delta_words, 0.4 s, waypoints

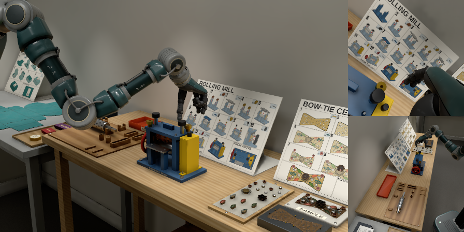R 58 424 1412, 0 100 0, 71 -1 70, 89, tips 15 -6 124, 23 96 126, 6 100 125, -10 40 66, -22 39 60. Base. Camera 648, 0 29 96, 100 0 0

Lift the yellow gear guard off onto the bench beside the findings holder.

R right 2 down 77 away 4 tipaway 0 close 23t500517500i500491500m500488499r500501499l501500499 B500500500
